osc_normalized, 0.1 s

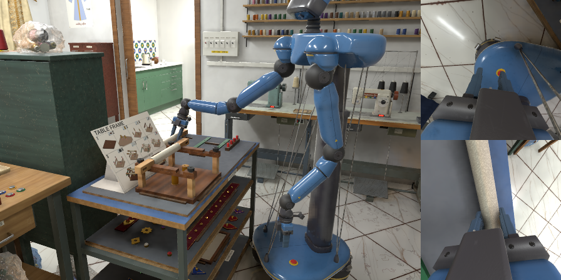R 688 -473 820, 35 11 -93, 83 -49 26, 37. L 175 213 457, 0 0 -100, 0 -100 0, 38. Base. Camera 710 1542 1436, -12 -95 -30, -99 12 0

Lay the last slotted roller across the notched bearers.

[0.014, 0.030, 0.063, 0.000, 0.000, 0.000, 1.00, 0.000, 0.000, 0.000, 0.000, 0.000, 0.000, 0.20, 0.000, 0.000, 0.000]
